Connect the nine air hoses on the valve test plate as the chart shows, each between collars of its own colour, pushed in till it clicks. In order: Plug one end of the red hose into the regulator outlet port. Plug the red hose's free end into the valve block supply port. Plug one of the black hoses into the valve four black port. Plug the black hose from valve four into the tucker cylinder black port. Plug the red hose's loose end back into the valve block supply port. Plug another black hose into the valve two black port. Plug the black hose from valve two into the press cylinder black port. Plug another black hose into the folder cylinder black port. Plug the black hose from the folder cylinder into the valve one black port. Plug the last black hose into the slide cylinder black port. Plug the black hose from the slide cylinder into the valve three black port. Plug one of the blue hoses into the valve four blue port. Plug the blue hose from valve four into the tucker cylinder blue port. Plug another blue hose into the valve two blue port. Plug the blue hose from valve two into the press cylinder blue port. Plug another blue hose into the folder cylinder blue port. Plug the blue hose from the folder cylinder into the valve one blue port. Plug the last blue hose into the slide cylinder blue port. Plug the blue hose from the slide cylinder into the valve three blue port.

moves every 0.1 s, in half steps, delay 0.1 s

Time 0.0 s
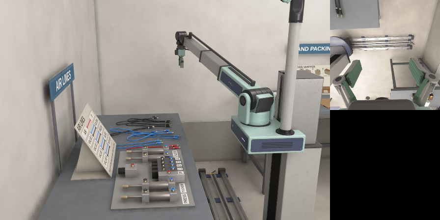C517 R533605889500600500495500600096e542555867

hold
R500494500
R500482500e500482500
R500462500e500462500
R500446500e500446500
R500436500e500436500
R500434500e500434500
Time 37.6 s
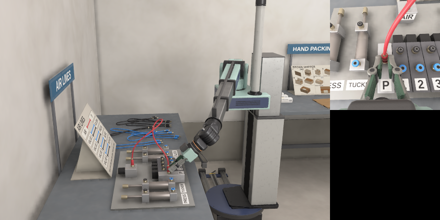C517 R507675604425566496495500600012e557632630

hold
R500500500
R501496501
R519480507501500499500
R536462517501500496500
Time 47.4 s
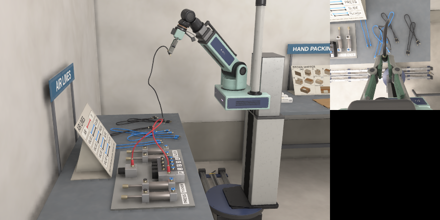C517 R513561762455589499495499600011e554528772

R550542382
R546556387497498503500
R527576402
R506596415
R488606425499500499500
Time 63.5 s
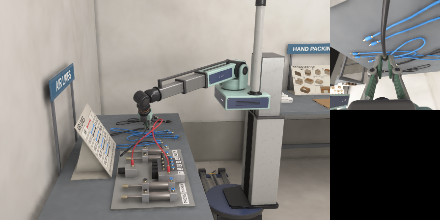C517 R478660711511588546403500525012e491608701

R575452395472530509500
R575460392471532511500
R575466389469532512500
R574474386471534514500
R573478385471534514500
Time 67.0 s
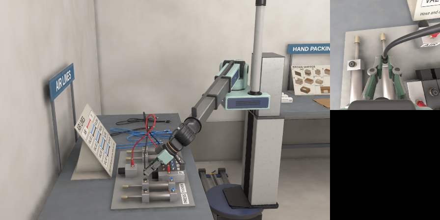C517 R481669585429571501501500600012e531625608

hold
hold
R500500500
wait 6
R500504500499500501500
R500510500500500503500
R500514500
R500516500
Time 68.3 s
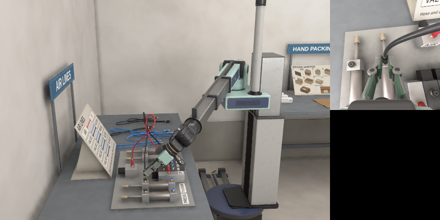C517 R481670585429570501502500600012e531627608

R500514500
R500514500
hold
hold
hold
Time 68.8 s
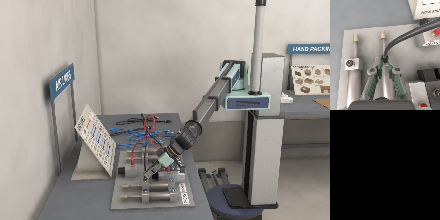C517 R481672585428570501501500600012e531629607

R500514500
R500520500
R500526500
R500526500
R499528499
R499530499
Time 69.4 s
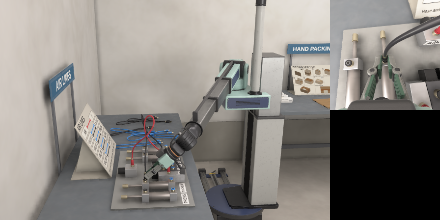C517 R481673585427569501501500600012e532631607

hold
R499520499
R499508499
R499498499
R499494499
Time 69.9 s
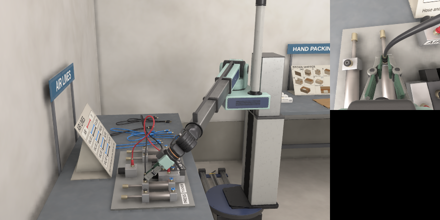C517 R481674585428570501502500600012e532631607

hold
hold
R500498500
R500502500499500501514
R500502500499500501513
hold
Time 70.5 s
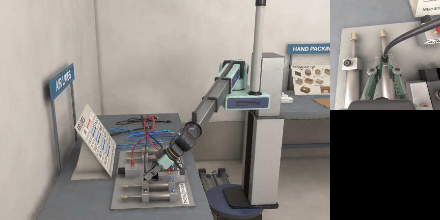C517 R481674585429570501502500600023e531630607

hold
R504498501
R521484509
R543468521
R568458548500504503500
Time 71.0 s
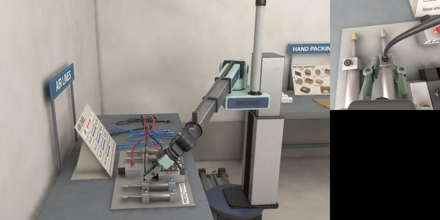C517 R484672587429570501502500600025e534629609

R584456571500506503500
R586460592500508503500
R584466604500508500500
R580472611500510500500
R574476617501510499500
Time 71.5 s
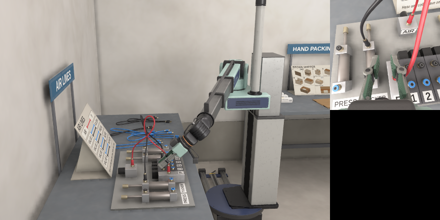C517 R499665602428569504506500600024e551622626

R570474627501510499500
R565476632501510496500
R552482637501508493500
R541484643501508490500
R524484649501506484500
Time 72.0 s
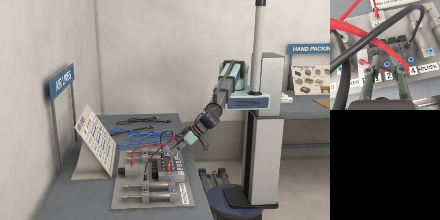C517 R512660631430571508512501599022e561616650

R507486650499504480500
R485490648499502477500
R470494648499500475500
R461496650499500472500
R458498655499498469500
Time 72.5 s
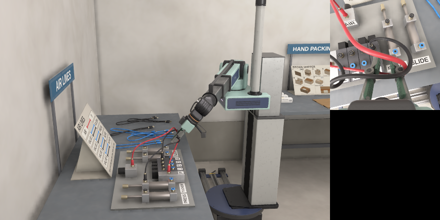C517 R510659654440580506513502599019e553610676

R502494507500500500500 B500500500
R514488494500500506503
hold
hold
hold
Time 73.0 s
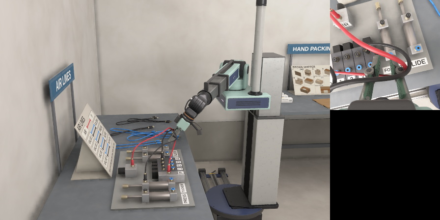C517 R507659656443582505515504599015e551610676

hold
R502496513
R500498511
R500498508
R502498507
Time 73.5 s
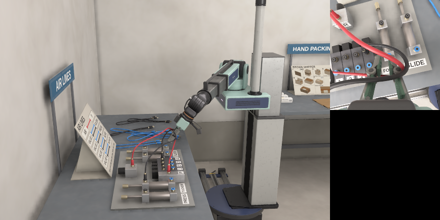C517 R508659656443582505514504599015e551610676

R500498506
R502498504
hold
R500500503
hold
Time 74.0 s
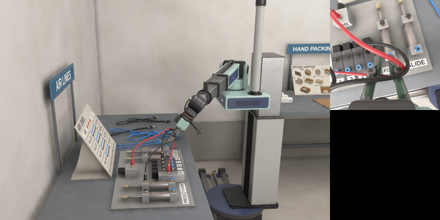C517 R507659655443582505514504599016e551610675

hold
hold
R500498506
hold
hold
hold
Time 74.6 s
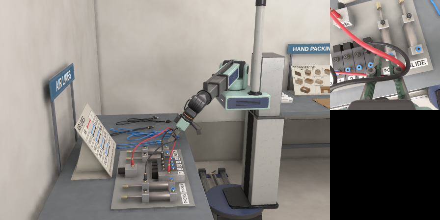C517 R507660655443582505514504599016e551610675

hold
hold
hold
hold
hold
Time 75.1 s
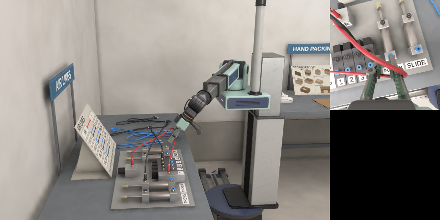C517 R507659655443582505514504599016e551610675

hold
hold
hold
hold
hold
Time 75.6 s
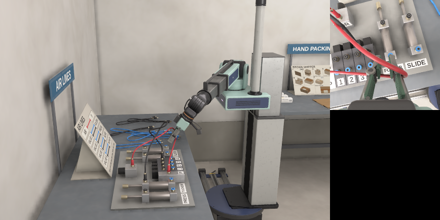C517 R507659655443582505514504599016e551610675

hold
hold
hold
hold
hold
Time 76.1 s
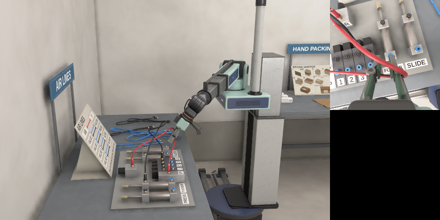C517 R507659655443582505514504599016e551610675

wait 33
R500500503503500500503
R497496492504500498503
R494492478508500497503
R490488461507498496497
R487482449504498493500
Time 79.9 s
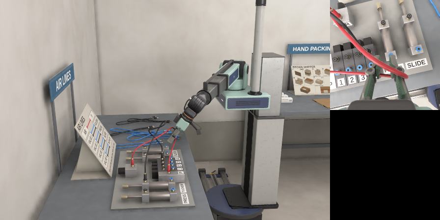C517 R507659653444583507514501599019e549609670

R491472448500498492500
R496460455498500490506
R503450465498500490504
R506442470498500487490
R508438474498500487505
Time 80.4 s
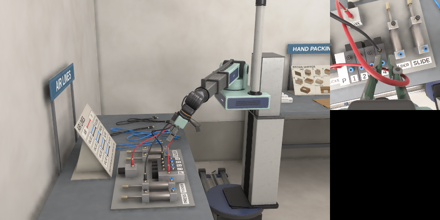C517 R506651644450586507513499599010e545600662

R511438477498500487513
R515438484498500487500
R521438492500500489500
R523436499498500490500
R526436502498500490500
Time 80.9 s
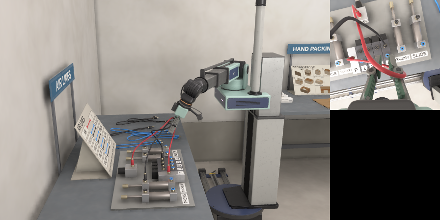C517 R510636640458591506513499599015e544586659

R526436502498500490500
R524436504500500492500
R523440508500502492500
R522446512501502493500
R520456516
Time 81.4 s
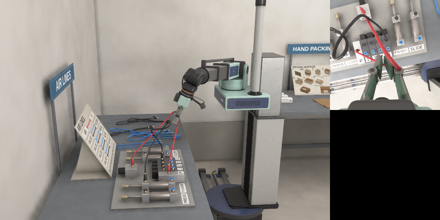C517 R513627638464593504513501599010e545576659

R518464519
hold
hold
hold
hold
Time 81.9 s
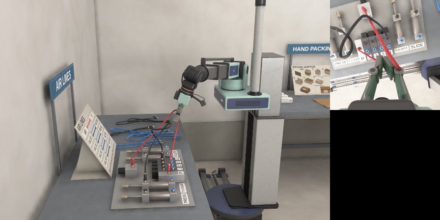C517 R513626637465594504513501599009e545575659

hold
hold
hold
hold
hold
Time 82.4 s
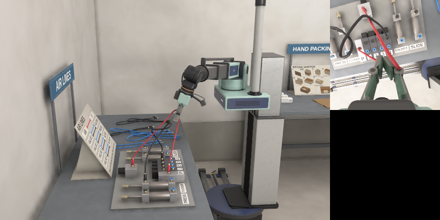C517 R513626638465594503513501599009e545575659

hold
hold
hold
hold
hold
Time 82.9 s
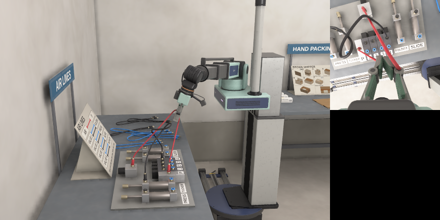C517 R513626638465594504513501599009e545575659

hold
hold
hold
hold
hold
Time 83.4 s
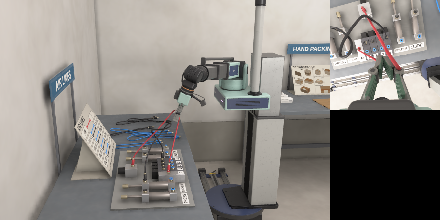C517 R514624639465594505514500599013e545574660

hold
hold
hold
hold
hold
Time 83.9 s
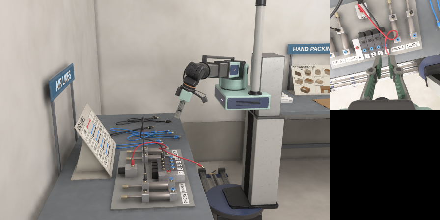C517 R515622640465594505514499599015e546573660

hold
hold
hold
hold
hold
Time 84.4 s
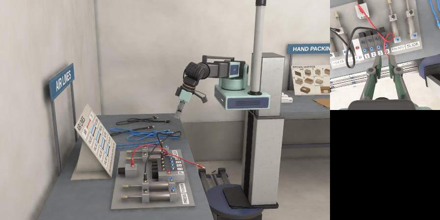C517 R515622640465594506514499599015e546573660

hold
hold
hold
hold
R519512507497500492510
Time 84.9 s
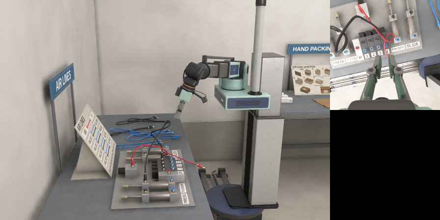C517 R515622640465594506514499599015e546573660

R537526513495502485500
R554552521494504472500
R559574525493504463500
R557592527493504458500
R553600528493504458500
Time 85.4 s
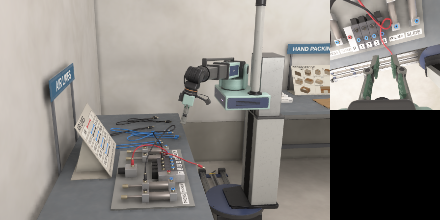C517 R525634644484599502516500599025e545580666

R549598527493504458500
R543598527492506456500
R538594524492506456500
R533590523492504456500
R527588520490504458500
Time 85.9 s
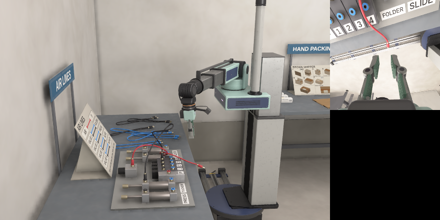C517 R535657651519598496520500598025e538598674

R525588520490504458500
R516586518490504458500
R507580513490502458500
R490564502492498459500
R479548491490496463500
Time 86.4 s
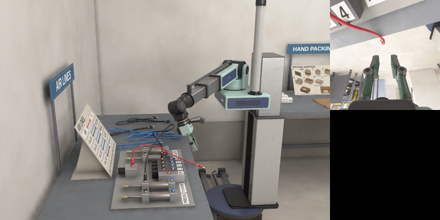C517 R537673653545589490521500598025e526619679

R480538484494496472500
R490536485495498482500
R498526490
hold
hold
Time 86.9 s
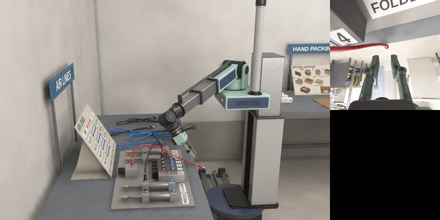C517 R535679651557582488520501598025e517628677

hold
hold
hold
R500498500
R500496500
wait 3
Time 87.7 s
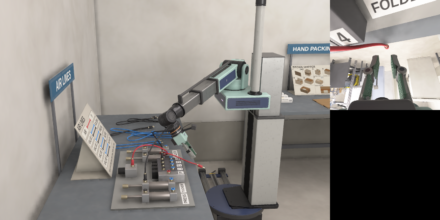C517 R535679651557582488520501598025e518628677

R523508497503496508500
R545516496505494518500
R562526495506492525500
R561534497505492527500
R547540497503492523500
R531540496503494517500
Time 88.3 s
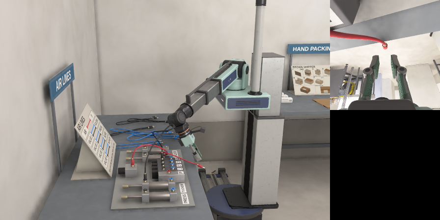C517 R545684650545589493515500599025e533628675

R516528498
hold
hold
hold
R494498500500498508500
